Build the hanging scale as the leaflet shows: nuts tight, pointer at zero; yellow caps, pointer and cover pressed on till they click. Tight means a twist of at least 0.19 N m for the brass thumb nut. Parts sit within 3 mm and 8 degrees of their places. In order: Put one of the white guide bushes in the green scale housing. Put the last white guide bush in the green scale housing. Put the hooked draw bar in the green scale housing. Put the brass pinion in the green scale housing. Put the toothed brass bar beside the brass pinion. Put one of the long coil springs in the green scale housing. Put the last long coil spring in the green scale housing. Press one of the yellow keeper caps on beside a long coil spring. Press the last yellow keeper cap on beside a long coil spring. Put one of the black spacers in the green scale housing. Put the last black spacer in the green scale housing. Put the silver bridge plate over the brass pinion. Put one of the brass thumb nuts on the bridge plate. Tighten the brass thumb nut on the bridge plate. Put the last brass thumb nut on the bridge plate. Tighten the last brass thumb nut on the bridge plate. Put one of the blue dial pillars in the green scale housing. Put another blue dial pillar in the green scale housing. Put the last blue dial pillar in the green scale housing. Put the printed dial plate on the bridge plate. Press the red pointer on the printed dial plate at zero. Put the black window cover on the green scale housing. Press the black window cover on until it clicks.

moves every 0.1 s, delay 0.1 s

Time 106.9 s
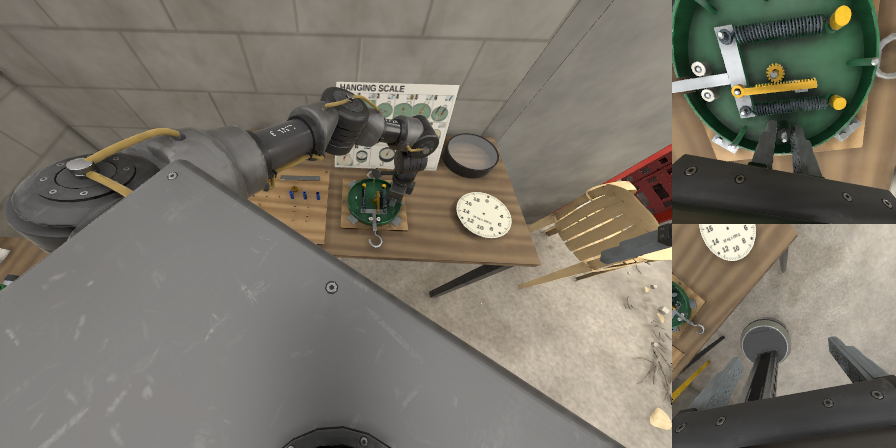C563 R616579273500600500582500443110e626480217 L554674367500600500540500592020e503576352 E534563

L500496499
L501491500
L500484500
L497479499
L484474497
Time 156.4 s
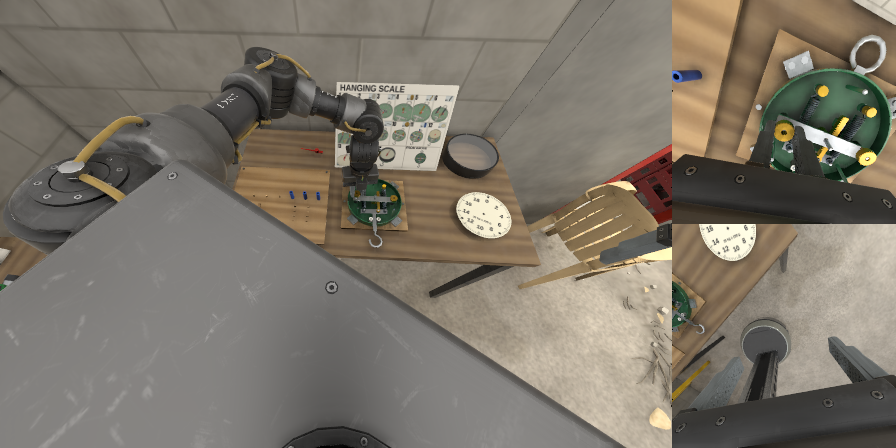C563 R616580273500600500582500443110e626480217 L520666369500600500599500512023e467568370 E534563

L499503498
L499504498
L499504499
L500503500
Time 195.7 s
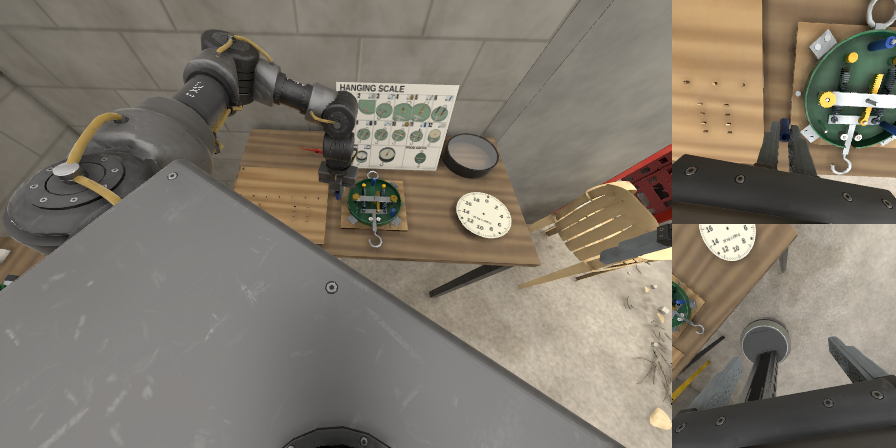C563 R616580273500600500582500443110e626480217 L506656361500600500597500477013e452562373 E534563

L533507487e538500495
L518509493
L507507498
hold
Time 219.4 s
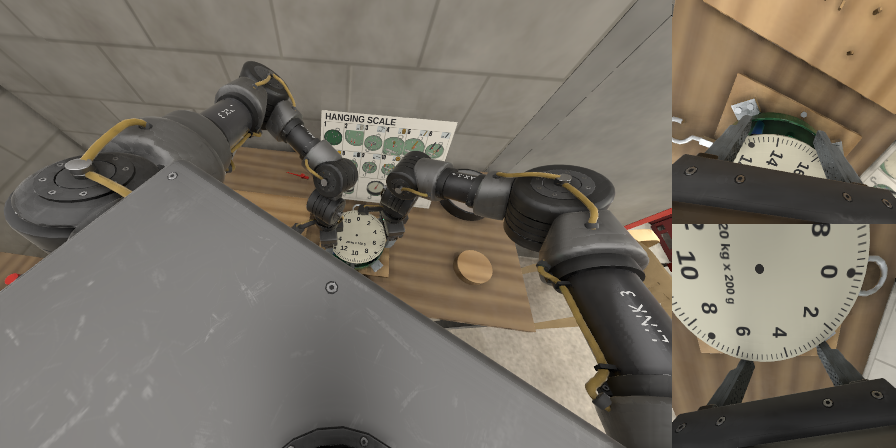C563 R542668332502600501488500599080e579568296 L495668326499600500489499599081e461574369 E534563

hold
L504501500500500499500
hold
hold
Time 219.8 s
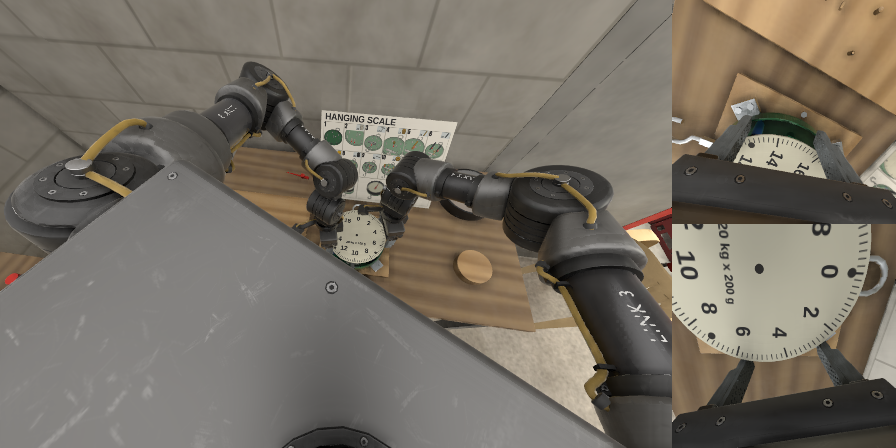C563 R542668332502600501487500599081e579568296 L495669326499600501488499599081e461574369 E534563

R493501500 L503500500
R493500500 L502499500
L502500500
R494501500 L503501500
R494502499e499505499 L504501500
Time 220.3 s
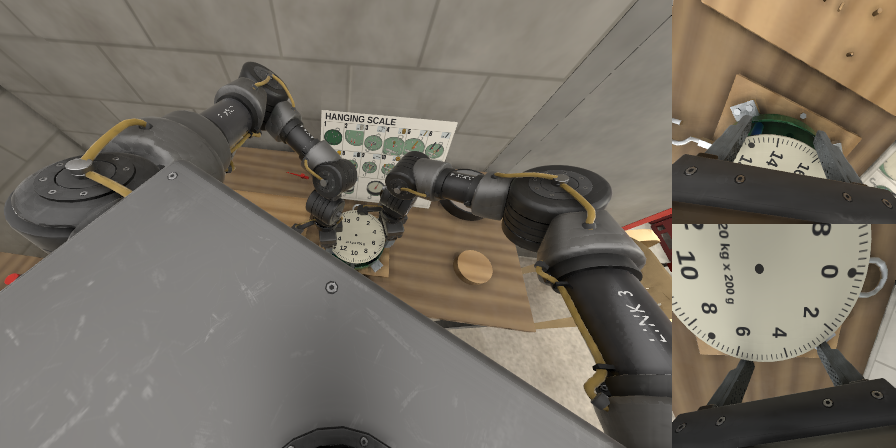C563 R542668332502600501487500599081e579568295 L494669326499600501488499599081e461574369 E534563

R495502499e500508498 L505501499
hold
hold
hold
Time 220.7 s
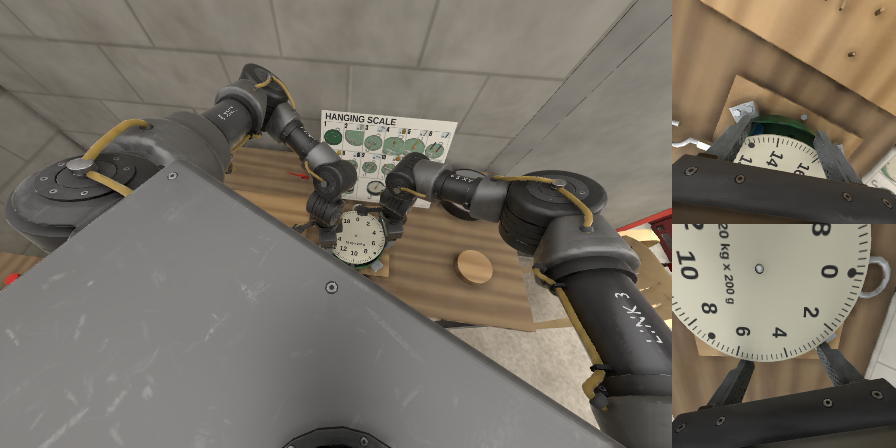C563 R541669332502600501487500599081e579570295 L494670326499600501488499599081e460575369 E534563

hold
R495500499499501501500
L505499500499500498500
L505500500
R495501500 L505501500
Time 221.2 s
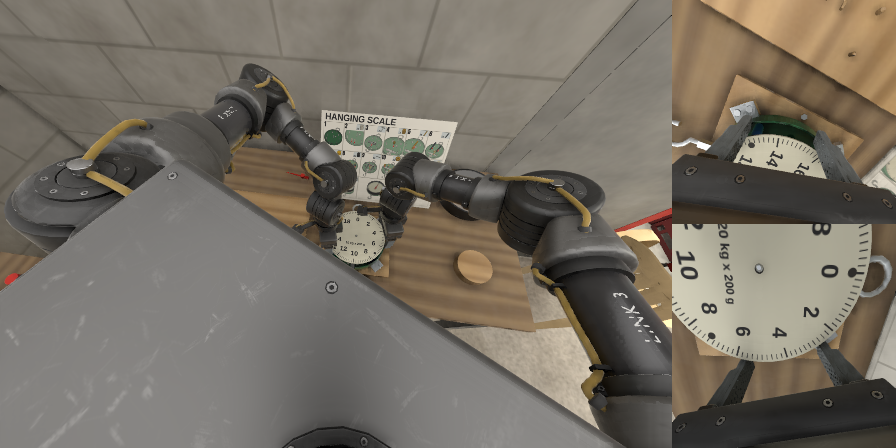C563 R542669332502600500488500599080e578570295 L495670326499600500488500599081e460575369 E534563

R495502500 L505501500
R495503500 L505501500
R495503500 L505501500
R495502499 L505501500
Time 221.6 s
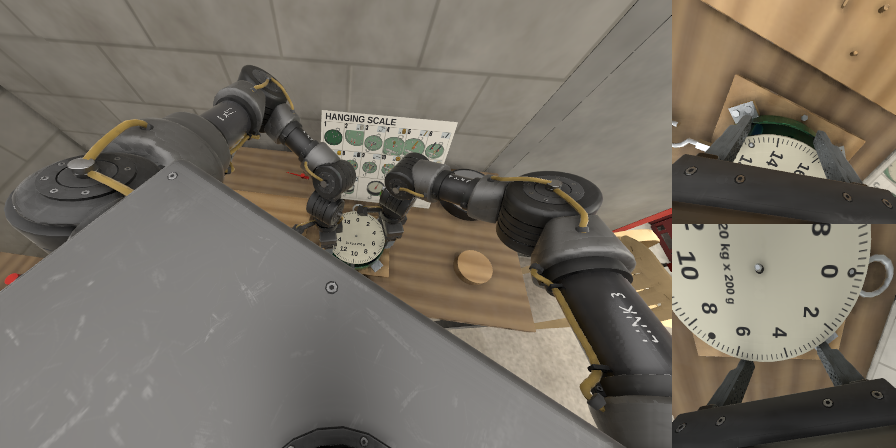C563 R542670332502600500488501599080e578570295 L495671326499600500488500599081e460576369 E534563

R495501499
hold
hold
R500500500 L501500499
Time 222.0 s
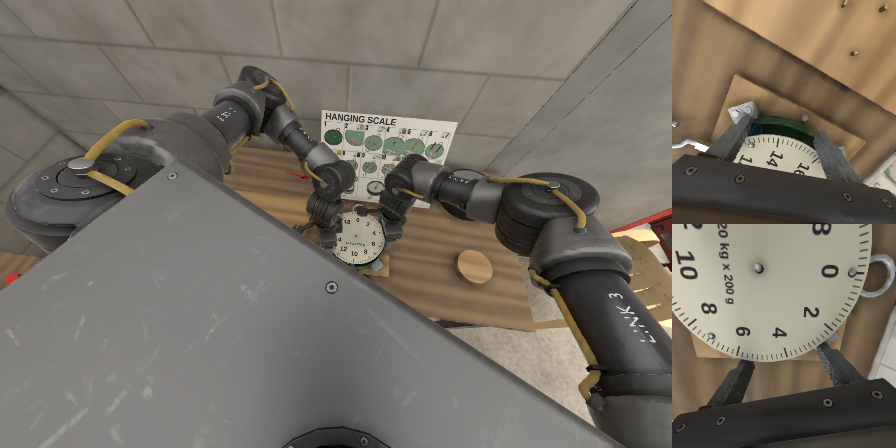C563 R542671332502600500488500599080e578571295 L495671326499600500488500599081e459576369 E534563

R505497500 L497498499
R507487500 L495488498
R507477500 L494476499
R505473499 L496471499
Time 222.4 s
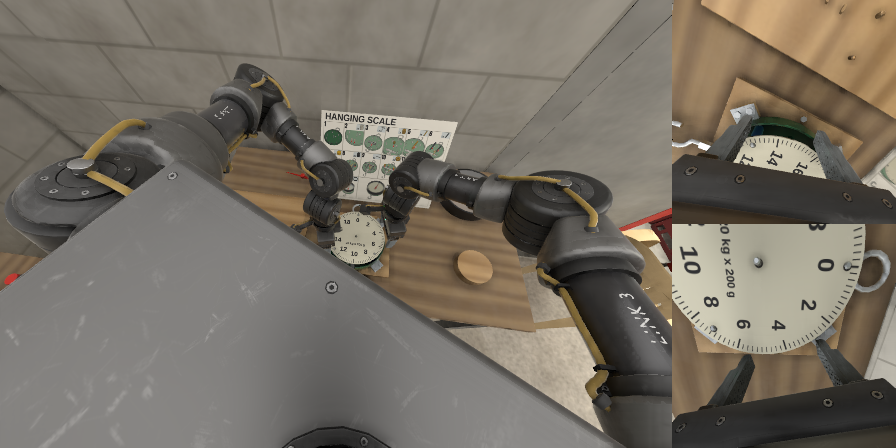C563 R543667332501600500488500599080e580570295 L493668326501600500488500599080e458575369 E534563

R504475500 L496474499
R502484500 L497484499
hold
hold
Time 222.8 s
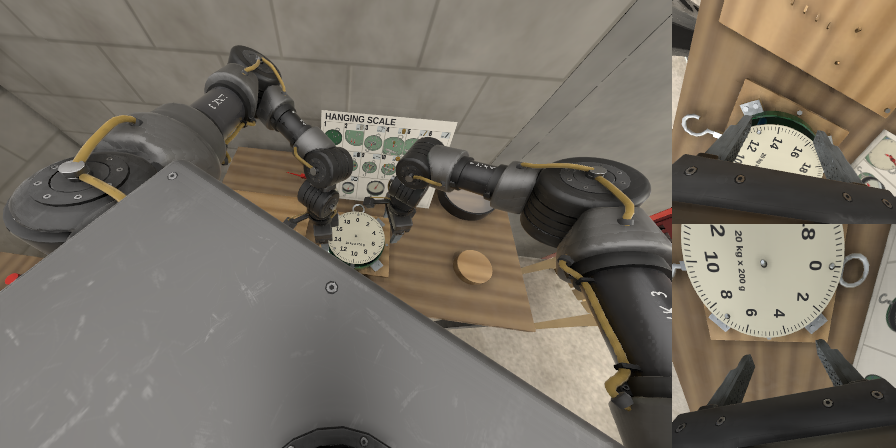C563 R544659332501600500488500599080e584564295 L492659326501600500488500599080e458568371 E534563

hold
hold
R509489496 L494500511500500500460
R520479492500502500500 L487500524500501500460e469489503
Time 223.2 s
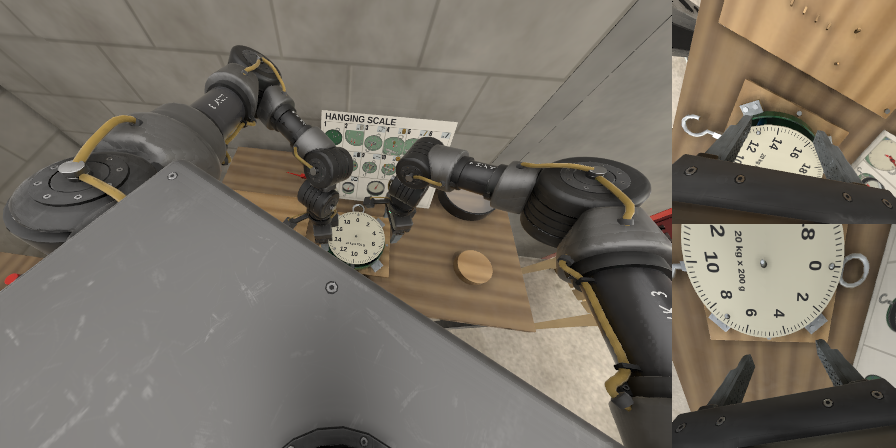C563 R545659332501600500488500599080e584563295 L492660326501600500488500599080e458568371 E534563

R535479488500504500500 L479501538500501500460
R545487483500505500500 L475502547500502500468
R552492480500506500500 L473502551500502500500
R552494479500506501500 L474502552501502500500
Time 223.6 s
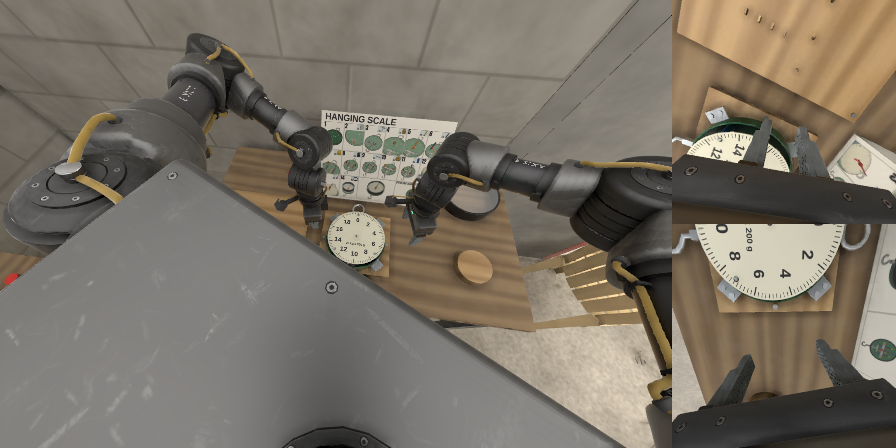C563 R560652326501600500494500600080e598559291 L483660342500600499490501600028e441564372 E534563

R553495478500506501500e545493473 L475502553501503500500
R554496479500506500500e543491470 L477502554500505500500
R554496479499507500500e538491471 L481501556500507500500
R553496479499507500500 L484502557501509500500
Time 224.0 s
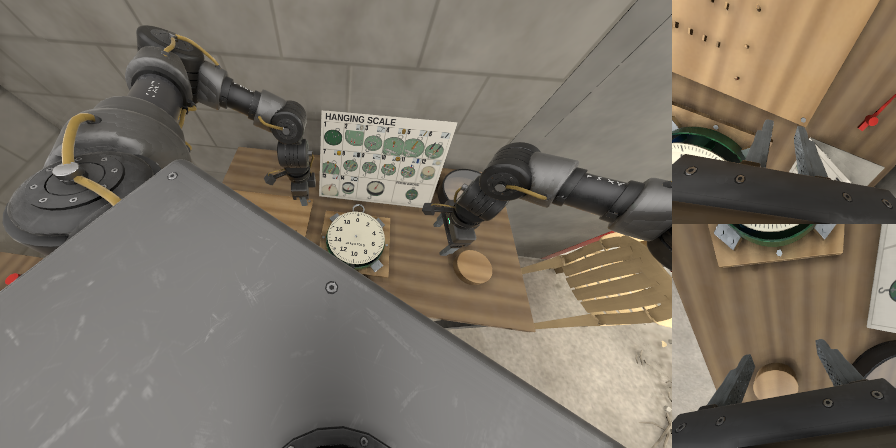C563 R581650318501600501502499600080e616556280 L474661364500600499496501600028e423559369 E534563

R552496480500506500500 L489502557501510500500
R551496480500506500500 L492503557501511500500e510496504
R546496482500505500500 L496508558501513501500
R537497486500504500500 L499514553501514501500
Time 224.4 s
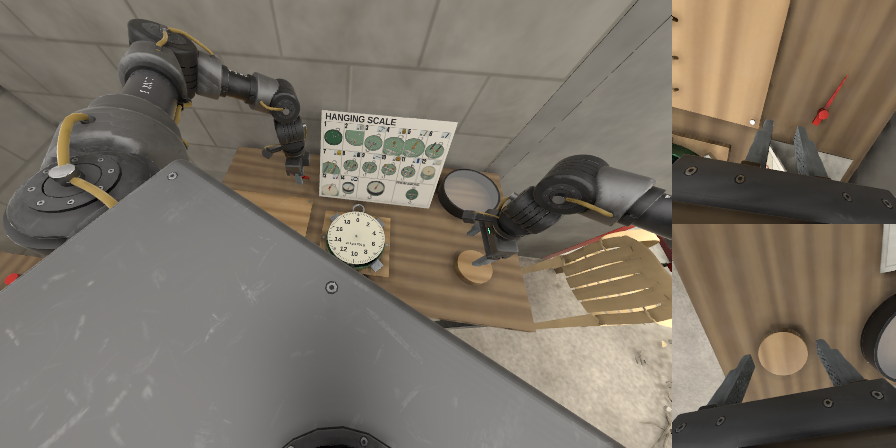C563 R602648310500600500511500599080e631553266 L469662387500600500510500599028e422557369 E534563

R521499492 L500525537500510500500
R508499497 L499532521500506500500
L499527508
L499516502
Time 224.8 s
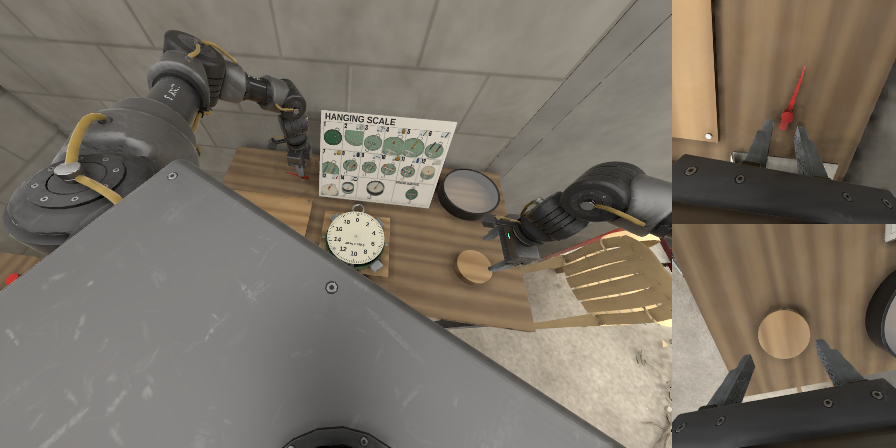C563 R609648307500600500514500599080e636552259 L469672401500600499523501597028e431562371 E534563

hold
L501501498
hold
hold
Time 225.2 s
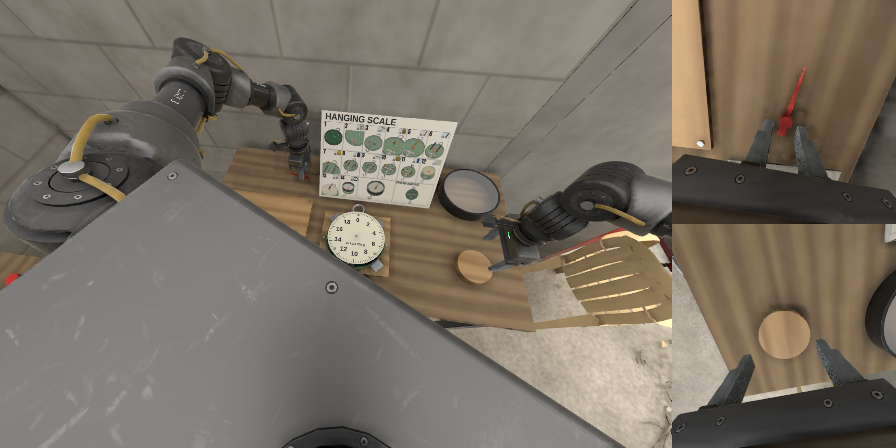C563 R609648307500600500514500599080e636552259 L469675401500600500523500597028e434565371 E534563

hold
hold
hold
L499499499
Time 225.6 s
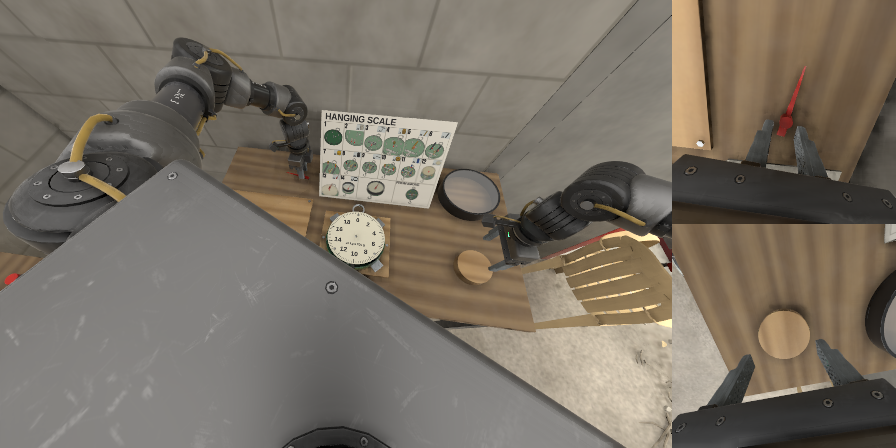C563 R609648307500600500514500599080e636552259 L469675400500600500523500597028e434565371 E534563

hold
hold
hold
L499509501
L498516502500500500471
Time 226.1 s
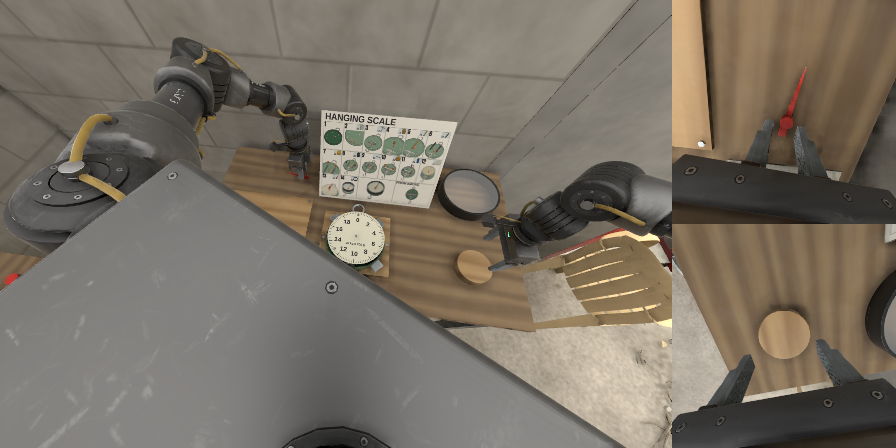C563 R609648307500600500514500599080e636552259 L469675400500600500523500597028e433565371 E534563

L498514501
L499505501
R500500500
hold
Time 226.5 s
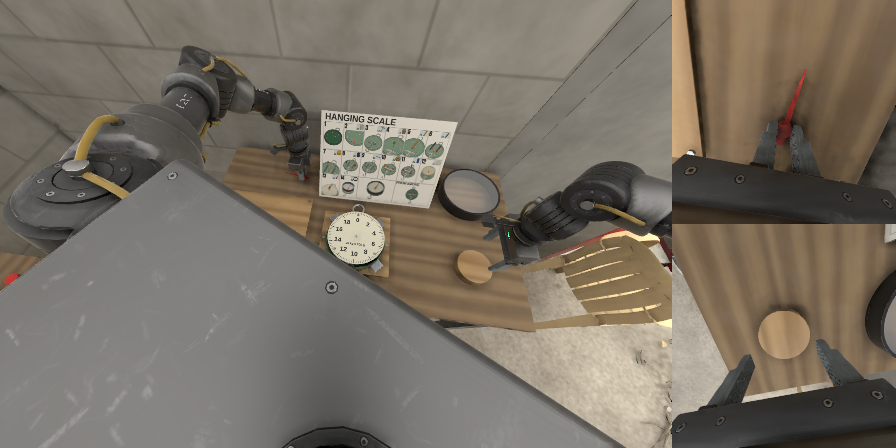C563 R609648307500600500514500599080e636552259 L468679401500600500523500597017e435568370 E534563

hold
hold
hold
L500494500
L500487500
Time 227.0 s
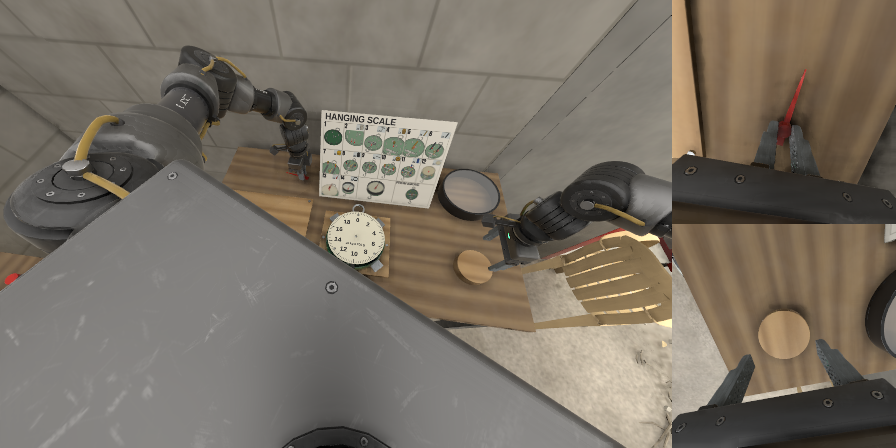C563 R609648307500600500514500599080e636552259 L468679401500600500523500597017e435568370 E534563

L500476500
L499468498500501500500e488476502
L493460493500504500500
L486457486500507500500
